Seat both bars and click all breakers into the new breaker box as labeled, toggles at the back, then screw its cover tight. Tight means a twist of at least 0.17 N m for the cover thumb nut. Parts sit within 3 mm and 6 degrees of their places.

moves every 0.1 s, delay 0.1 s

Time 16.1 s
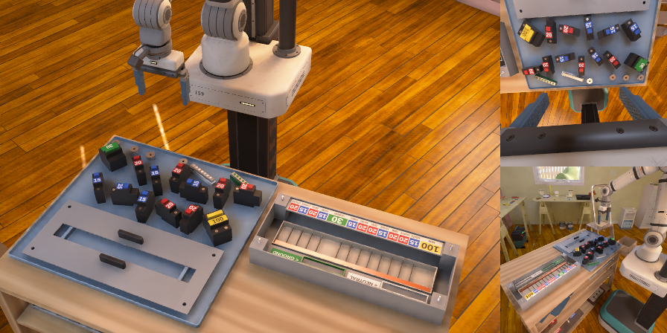C544 R446725551500600500407500537110e474624627

hold
B498500502
B493500506
B486500513
B479500522
B472499531
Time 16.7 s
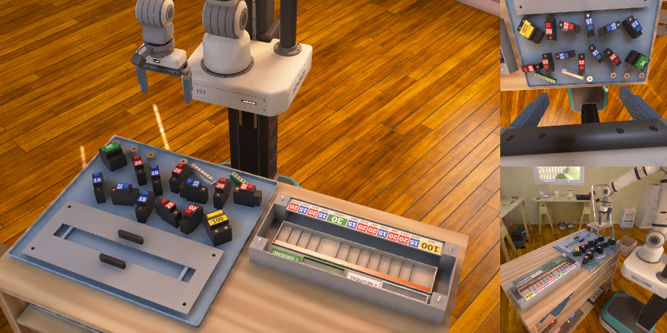C544 R448726554500600500407500536110e475624630

B466499540
R501500500 B460499548
B454499554
B449499561
R501500500 B446498567
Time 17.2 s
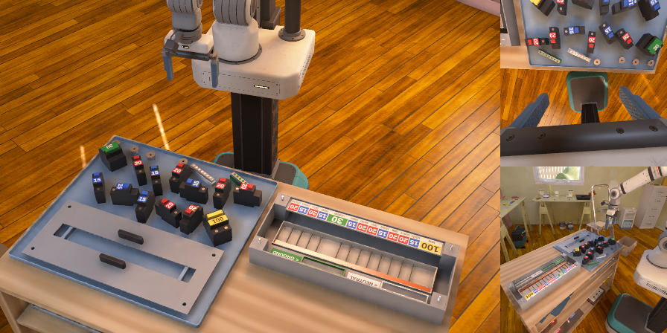C544 R464726570500600500404500527110e483624647

R501500500 B443497573
B441496579
B440495581
B441495582
B441494580
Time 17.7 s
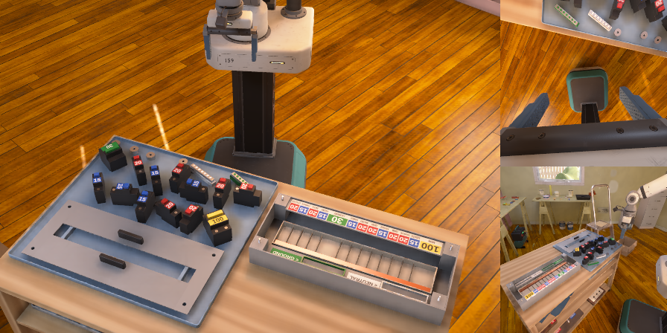C544 R489725597500600500400500509110e493624675

B443493577
B446493574
B449493569
B452492560
B457493551
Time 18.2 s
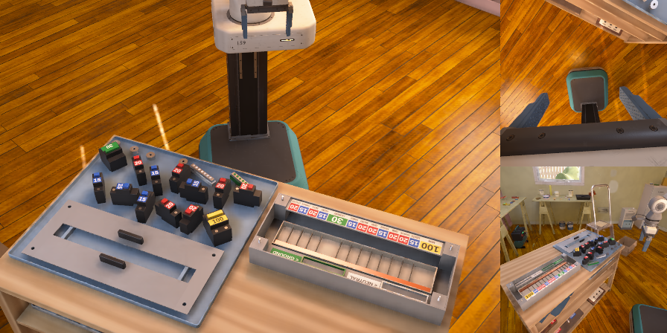C544 R512726626500600500401500489110e500624704

R500500499 B463493541
B469493529
R497500500 B476493517
B483493508
B490493501
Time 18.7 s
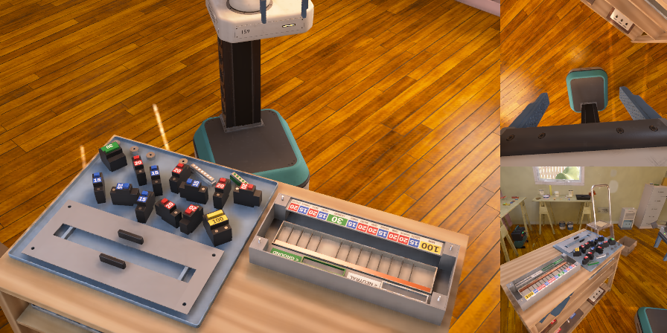C544 R523725646500600500403500476110e502624725

B498493499
B506493504
B514493514
B521493528
B529494543
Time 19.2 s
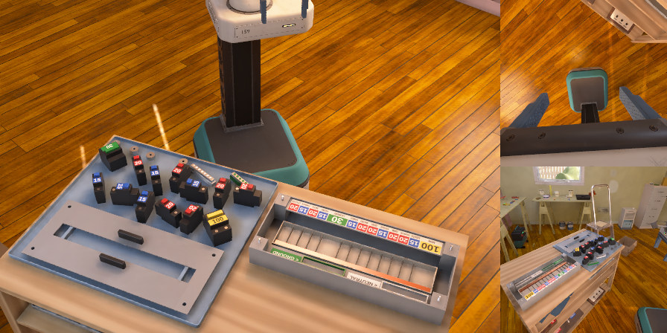C544 R524726643500600500403500476110e503624721

B535496562
R502500500 B541498578
R502500500 B546499590
B551501598
B554503604
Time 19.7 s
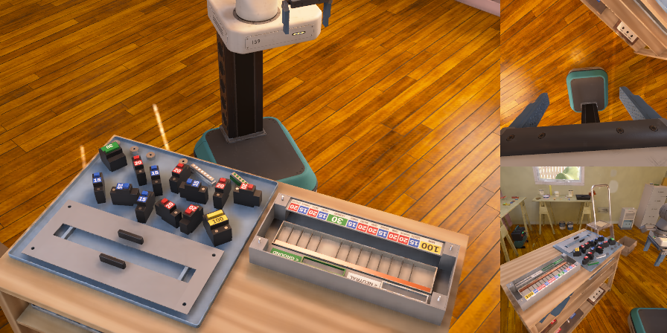C544 R541725630500600500406500466110e510624707

B555505606
R500500501 B556507607
R501500501 B556510601
B554511593
B550511586
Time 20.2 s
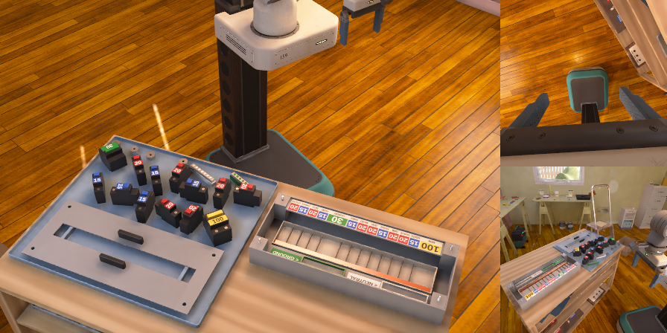C544 R584726618500600500420500440110e532624682

B548515569
B543516549
R501501499 B535514539
B529516526
R499499500 B523519513
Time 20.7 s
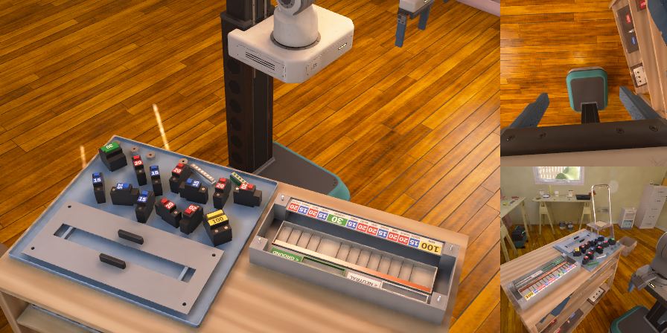C544 R613725618500600500434500425110e550624670

B516519507
B510519499
R498499500 B506520490
B507520483
B511520473
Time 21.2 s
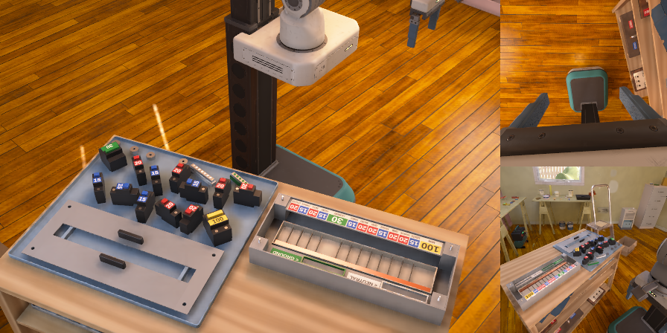C544 R617725617500600500436500423110e553624668

R500500499 B515519459
B519519440
R499500499 B522518422
B525516405
R500501498 B528515392
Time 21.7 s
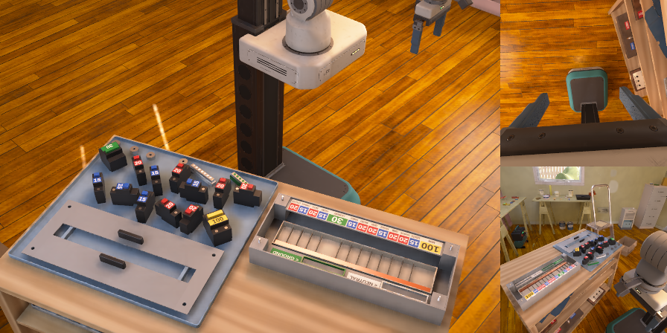C544 R618725606500600500431500427110e557624662

R500500499500501500500 B531514381
B533512371
R499500499 B535510362
B536508356
R499500500 B539504352
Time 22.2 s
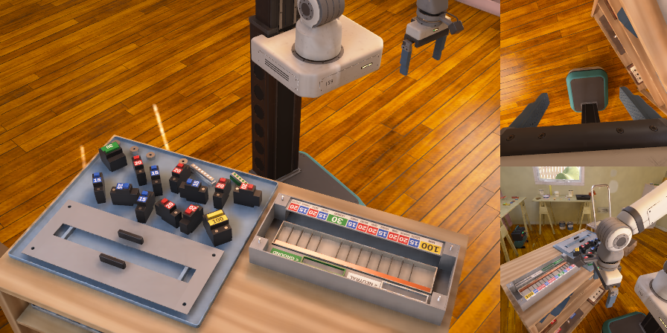C544 R608725579500600500416500446110e561624648

B537505349
B536503348
B538497359
B538494370
B532500382
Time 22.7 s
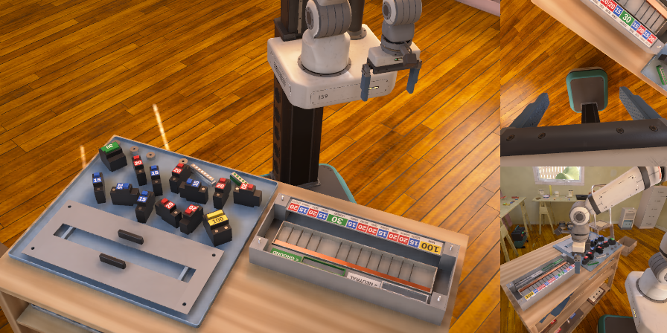C544 R579726545500600500403500478110e559624627

B531495391
R500500500 B531489415
B525493425
B521492432
R505497503 B521487457
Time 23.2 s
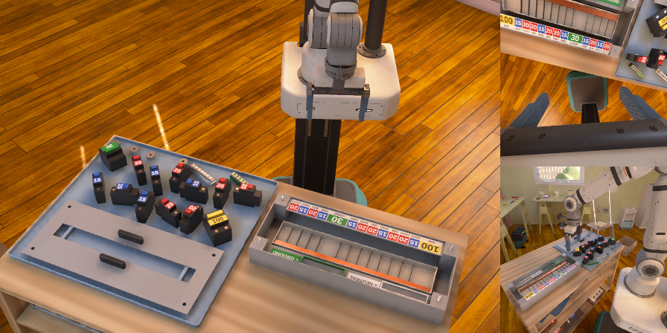C544 R547725529500600500401500511110e554624611

B516487471
R501500500500499500500 B511488478
B508486486
R500500500
hold
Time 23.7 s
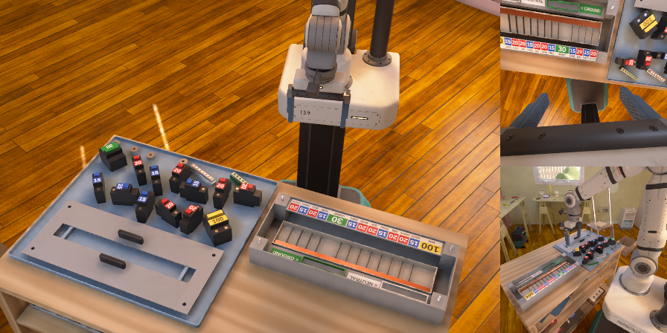C544 R537725524500600500402500518110e550624604

hold
hold
hold
hold
hold
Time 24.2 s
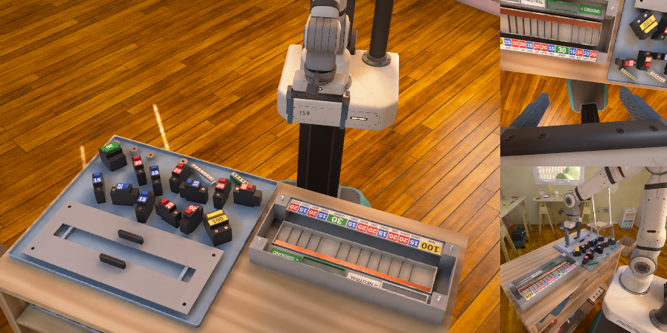C544 R537725523500600500402500518110e550624604

hold
hold
hold
R500496500 B500500500
R500492500
R500490501
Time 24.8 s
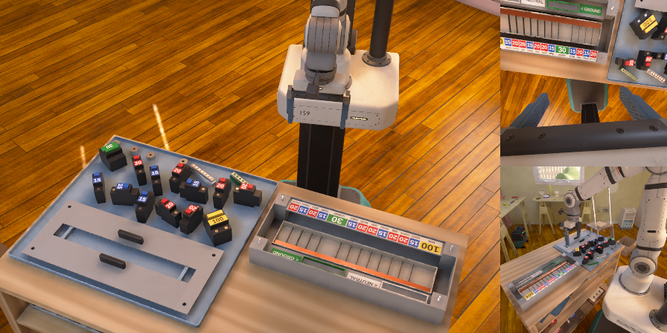C544 R537725523500600500402500518110e550624605

R499492501
R493495504500497500500
R484498509500493500500
R470499518500483500500
R457500526500474500460
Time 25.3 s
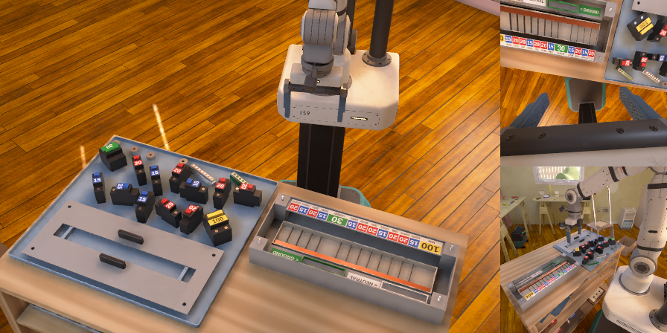C544 R534722525500600500401500514110e550623607

R449500531500467500460
R447500533500465500460
R447500532500464501460
R448500531500466501460
R455500527501473501460
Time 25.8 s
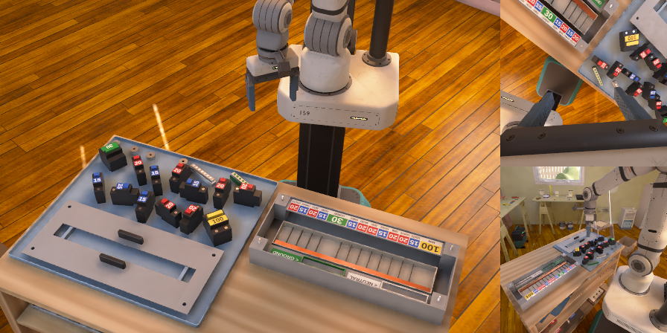C544 R507722541501600499411500454085e548623613

R464500522501482501460
R476500514501490501460
R485501509500496501462
R493509504
R497520502
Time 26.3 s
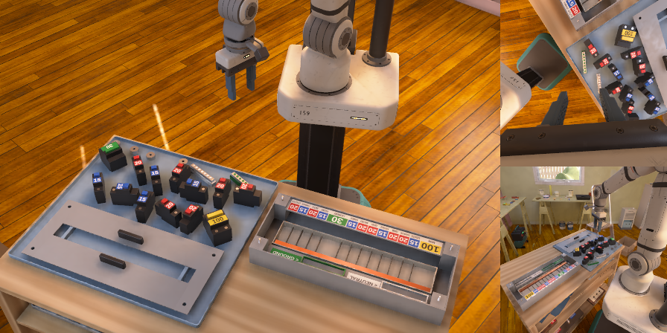C544 R493722550501600499424500434040e546623612

R500537500
R500553500
R501562500
R500565500
R501566500
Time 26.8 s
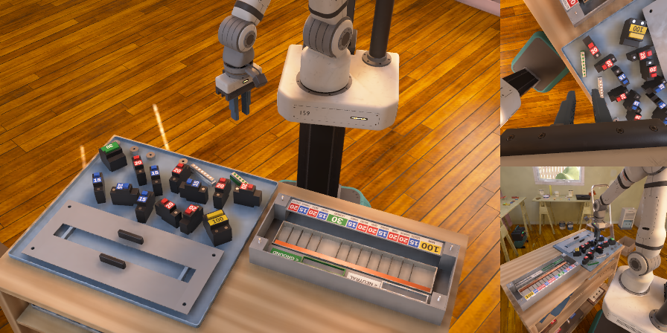C544 R492743550500600500424500435024e538625603

R501566501
R501564501
R500561500
R500554500
R500544500
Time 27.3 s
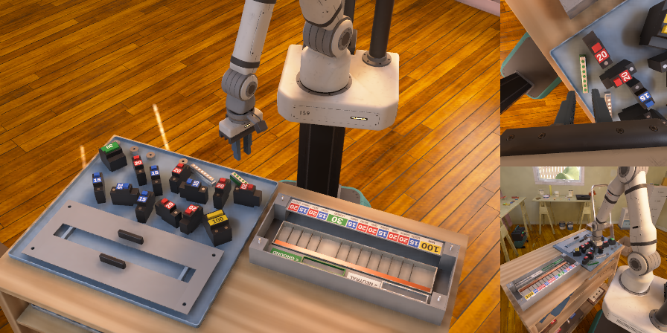C544 R492777550500600500424500435024e520636582

R501530501
R501518501
R500508501
R500502500
hold
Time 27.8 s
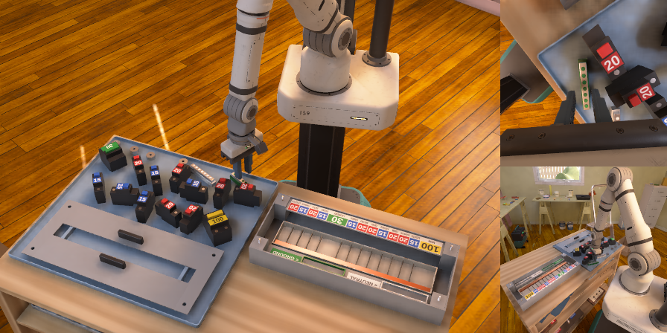C544 R492791550500600500424500435024e511645572

hold
hold
R499506499
R499513499
R499517499
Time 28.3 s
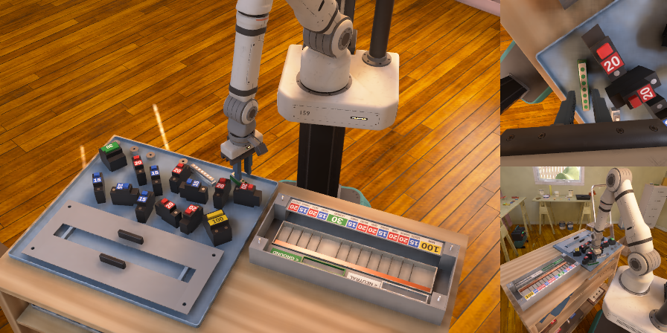C544 R492793550500600500424500435024e511646571

R500515499
R500511500
R500507500500500500476
hold
R500501500
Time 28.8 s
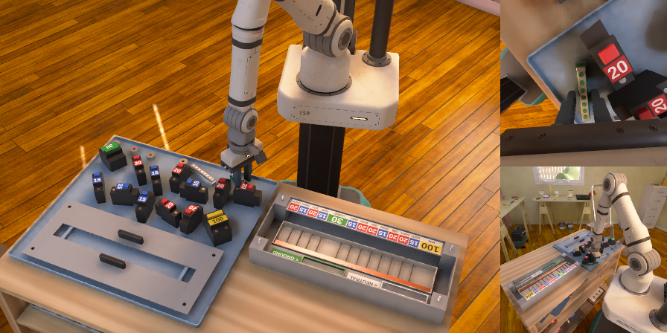C544 R492799549500600500424500435019e507651567

hold
hold
hold
R500499500
R500491500
R500480500
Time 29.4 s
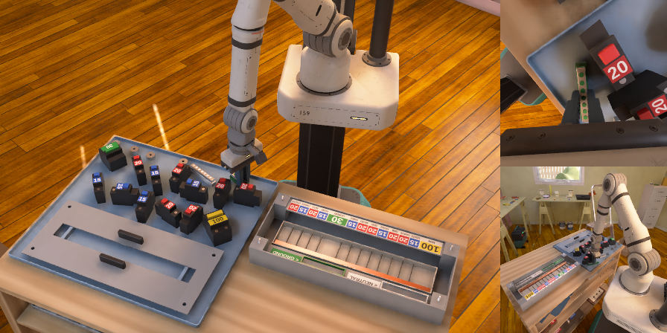C544 R492798549500600500424500435011e508650568

R500465500
R500454499
R503454496
R507463489500499500500
R516476474500496500500
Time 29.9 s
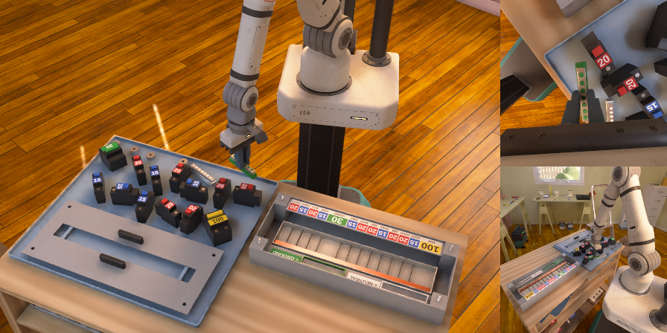C544 R493779548500600500424500435011e517639578

R525487459500494500500
R531498449500491500500
R534505445500490499500
R535509445500489499500
R535510444499489500500
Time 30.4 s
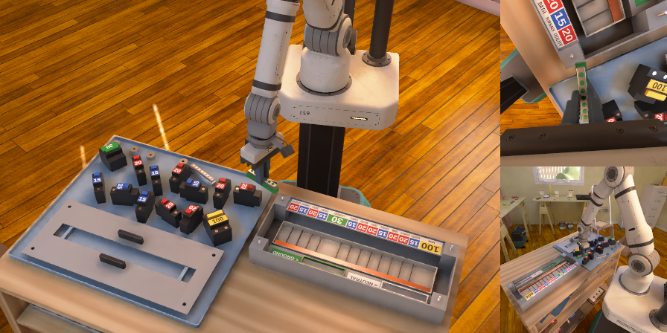C544 R507776525500600501434500425011e528639571

R535510445499489500500
R534510444499489499500
R534510444500489499500
R534510445500489500500
R534509446499490500500
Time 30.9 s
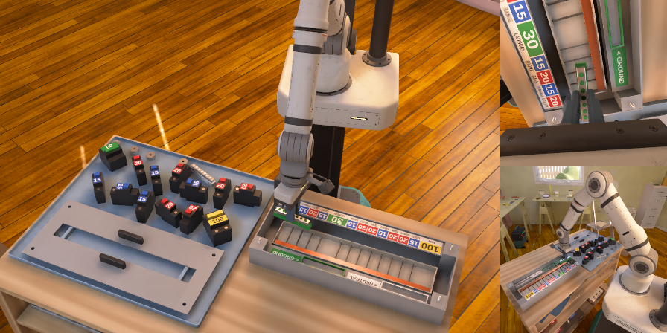C544 R525781497500600501450501414011e537649554

R532509448499491500500
R528510455499494500500
R522510464499497500500
R514510477
R506510489
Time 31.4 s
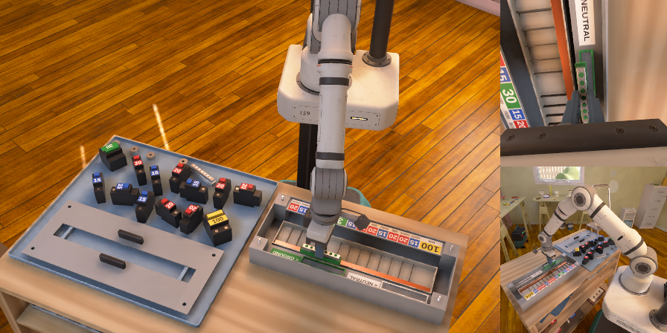C544 R540786474500600500460500408011e546662541

R502507497500500499500
hold
hold
hold
R499501499
R499502499
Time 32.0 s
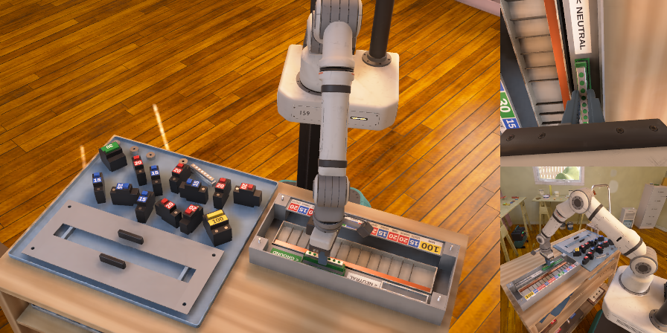C544 R541788473501600500460500408011e546665538

R499503499
R500505500
R500508500
R500510501
R500512501
